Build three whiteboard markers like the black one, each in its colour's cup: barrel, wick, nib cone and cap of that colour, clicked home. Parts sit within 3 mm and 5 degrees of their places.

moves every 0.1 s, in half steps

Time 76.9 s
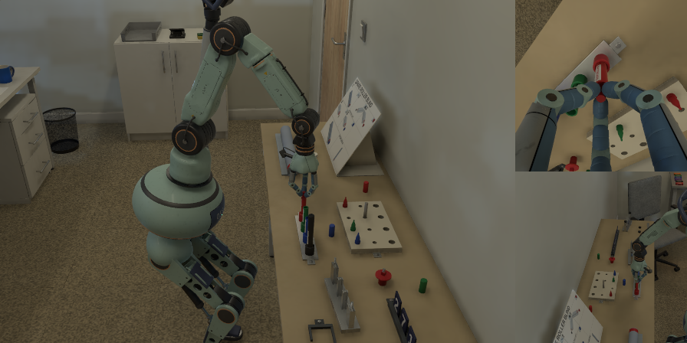C529 R534725612500600500595500532006t500490646i508505647m488506646e478599634

hold
hold
R500498500t500506497i492495495m508496496
R500498500t500502499i497498499m503499499
R500498500t500499500i501501500m499501500
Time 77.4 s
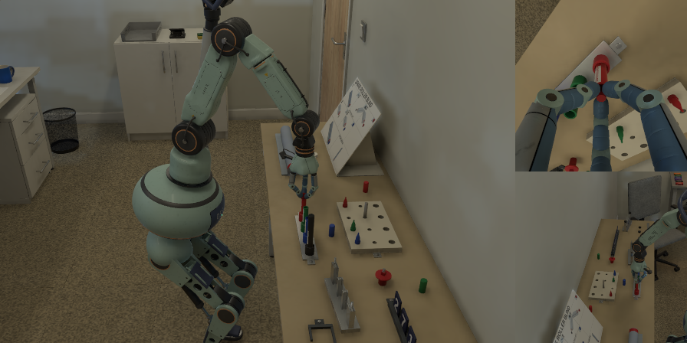C529 R534725612500600500595500532007t500490647i509505647m488507647e478599634

R502496499t500497500i503502500m497502500
R513486487500502500500t500495500i504502500m496502500
R529480474t500483500i515509499m486508500
R554492451500506500500t500485500i513507500m489506500
R573504434500510500500t500490500m493504500
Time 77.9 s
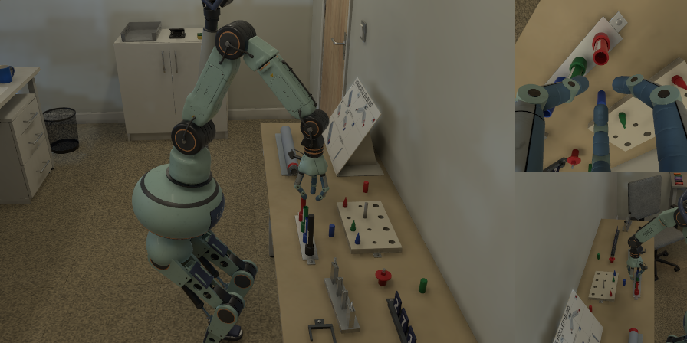C529 R543723605500600500596500529035t500474647i521512647m477513647e481601631

R580512428500510500500t500497500i504502500
R580512428500510500500
R580514428499510498500
R578516429499510498500
R575518432497510499500
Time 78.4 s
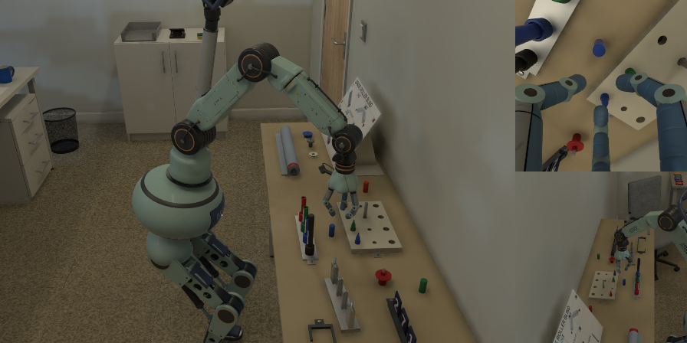C529 R565727585499600501598500519038t500473647i523513647m477513647e499615620

R570522437497510499500
R554528451499506498500
R534530468499504498500
R516518484
hold
